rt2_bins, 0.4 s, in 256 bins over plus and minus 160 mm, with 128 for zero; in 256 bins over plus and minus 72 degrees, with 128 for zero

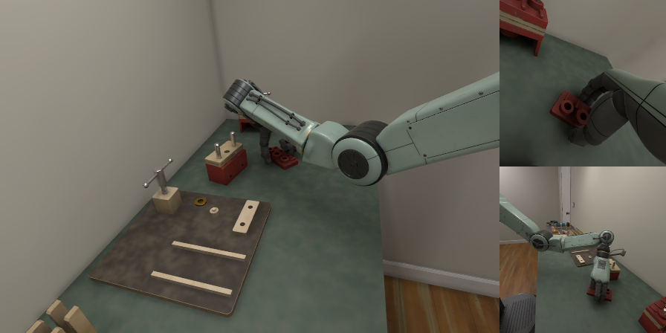R 596 -410 840, -1 -1 -100, -63 -78 2, 63, tips 19 14 149, 31 96 150, 9 95 150, -13 48 79. Base. Camera 398 342 1302, 31 -78 -54, -94 -32 -9

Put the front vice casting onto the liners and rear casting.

0 128 128 128 128 128 128 130 128 131 128 128 128 128 128 127 128 128 128 128 128 128 128
